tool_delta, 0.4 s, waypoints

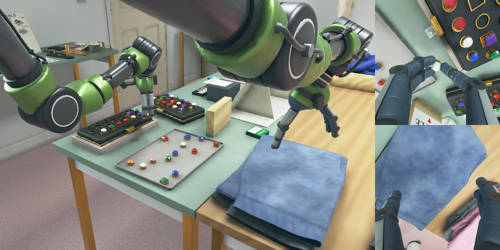R 281 343 670, 12 98 15, 97 -15 20, 126, tips 0 -75 146, 12 74 147, -12 74 147. L -143 417 994, 1 100 0, -28 0 96, 7, tips 0 13 145, 12 -12 146, -12 -11 147. Camera 503, 0 42 91, 100 1 0

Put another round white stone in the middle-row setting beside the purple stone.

R500500499 L572569504500501494493t500489495i500510496m500509496
